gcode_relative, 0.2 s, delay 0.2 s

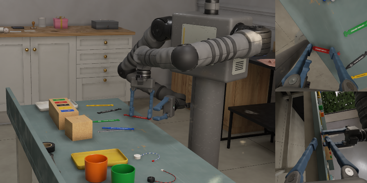R 195 -133 2, 96 29 0, 0 0 100, 30. L 299 -140 19, 10 4 -99, 43 -90 0, 66. Camera 1674 1127 598, -71 -66 -25, -69 72 3

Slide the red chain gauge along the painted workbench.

T2 G91 G1 X-4.8 Y4.8 Z-0.2 A-0.3 B0.5 C6.3 S66.1
